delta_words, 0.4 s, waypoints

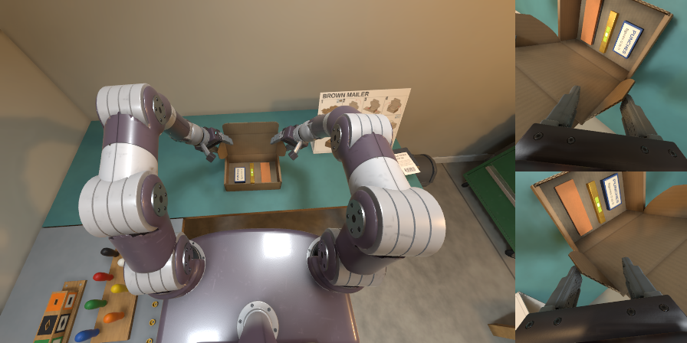R 96 667 520, -46 82 33, -86 -51 8, 66. L -144 664 511, 42 83 37, -85 51 -16, 65. Base. Head -2 60. Camera 1625, 0 86 50, 100 0 0

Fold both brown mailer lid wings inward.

R left 53 up 1 near 11 tipaway 5 ccw 9 tipright 3 close 1 L right 53 near 7 tipaway 5 cw 9 tipleft 4 close 1 E500499
